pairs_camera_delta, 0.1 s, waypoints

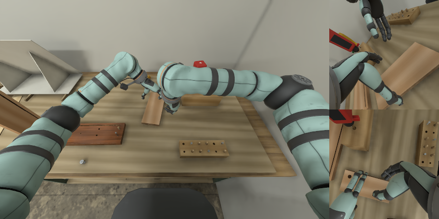R -2 -28 483, -52 -7 85, 58 71 41, 41, tips 13 12 104, 18 67 105, 4 67 105. L -50 -50 566, 2 62 78, -99 -10 11, 81, tips 13 18 99, 18 -97 99, 3 -98 101. Base. Head 0 42. Camera 480, 0 -62 -79

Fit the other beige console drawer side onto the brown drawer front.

R: position x=-4 y=+5 z=-4 rotation rx=+2.3 ry=-2.6 rz=-9.4 grip=-1 thumb thumb_x=+0 thumb_y=+0 thumb_z=+0 index index_x=+0 index_y=+0 index_z=+0 middle middle_x=+0 middle_y=+0 middle_z=+0 | L: position x=+0 y=-1 z=-1 rotation rx=-0.1 ry=-0.2 rz=-0.7 thumb thumb_x=+0 thumb_y=+0 thumb_z=+0 index index_x=+0 index_y=+0 index_z=+0 middle middle_x=+0 middle_y=+0 middle_z=+0 | base forward=+0 left=-1 turn_left=+0.0 | head pan=+0.2 tilt=+0.0
